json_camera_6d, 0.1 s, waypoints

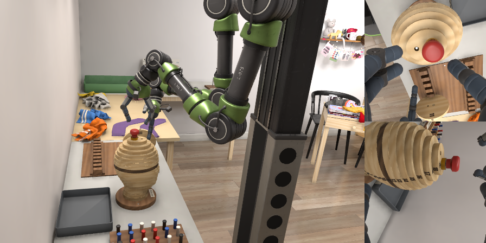R -148 13 1339, -13 63 -76, 2 -77 -64, 126, tips 0 -75 146, 12 74 147, -12 74 147. L -169 -9 1176, -7 94 32, -99 -9 5, 52, tips 0 35 145, 12 -34 146, -12 -34 146. Base. Camera 740, 7 -94 -33
{"right": {"position": [-0.148, 0.013, 1.339], "rotation": [0.991, 0.101, -0.089, 0.021, -0.770, -0.638], "gripper": 0.126, "thumb": [0.000, -0.075, 0.146], "index": [0.012, 0.074, 0.147], "middle": [-0.012, 0.074, 0.147]}, "left": {"position": [-0.169, -0.009, 1.176], "rotation": [-0.077, 0.320, -0.944, -0.995, -0.091, 0.051], "gripper": 0.052, "thumb": [0.000, 0.035, 0.145], "index": [0.012, -0.034, 0.146], "middle": [-0.012, -0.034, 0.146]}, "base": [0.000, 0.000, 0.000]}

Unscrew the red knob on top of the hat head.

{"right": {"position": [-0.147, 0.013, 1.338], "rotation": [0.991, 0.101, -0.089, 0.021, -0.769, -0.639], "gripper": 0.126, "thumb": [0.000, -0.075, 0.146], "index": [0.012, 0.074, 0.147], "middle": [-0.012, 0.074, 0.147]}, "left": {"position": [-0.177, 0.001, 1.183], "rotation": [-0.239, 0.300, -0.923, -0.969, -0.141, 0.205], "gripper": 0.052, "thumb": [0.000, 0.036, 0.145], "index": [0.012, -0.034, 0.146], "middle": [-0.012, -0.034, 0.146]}, "base": [0.000, 0.001, 0.000]}
